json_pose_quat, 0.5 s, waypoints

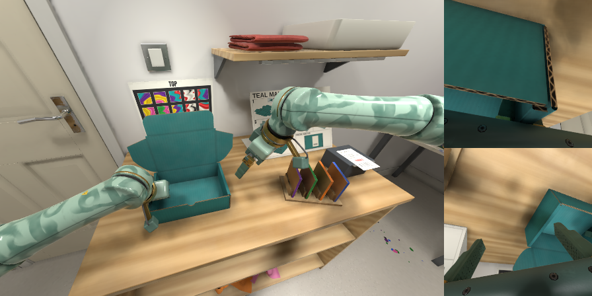R 516 -196 144, 32 19 -93, -52 85 -1, 110. L 571 108 22, 53 -2 -85, 3 100 0, 9. Base. Head -15 36. Camera 216 -23 445, 78 -21 -59, -26 -97 0
{"right": {"position": [0.516, -0.196, 0.144], "rotation": [0.185, -0.268, 0.944, 0.047], "gripper": 0.110}, "left": {"position": [0.571, 0.108, 0.022], "rotation": [0.278, 0.014, 0.960, -0.006], "gripper": 0.009}, "base": [0.000, 0.000, 0.000], "head": [-0.260, 0.629]}

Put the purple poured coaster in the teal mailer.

{"right": {"position": [0.501, -0.283, 0.142], "rotation": [0.179, -0.433, 0.879, 0.091]}, "left": {"position": [0.571, 0.109, 0.018], "rotation": [0.287, 0.014, 0.958, -0.007], "gripper": 0.008}}
